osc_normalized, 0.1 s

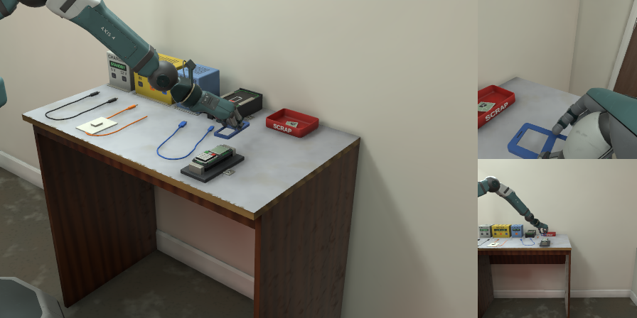R 630 502 879, 0 60 -80, 100 0 0, 18, tips 15 24 124, 15 70 125, 7 44 67. Base. Camera 1404 -716 1538, -46 75 -47, 85 53 0

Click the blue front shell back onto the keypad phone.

[0.012, -0.142, -0.006, -0.019, 0.001, -0.038, 0.95, 0.000, 0.000, 0.000, -0.001, -0.007, 0.003, 0.000, 0.000, -0.006, 0.000, 0.000, 0.000]
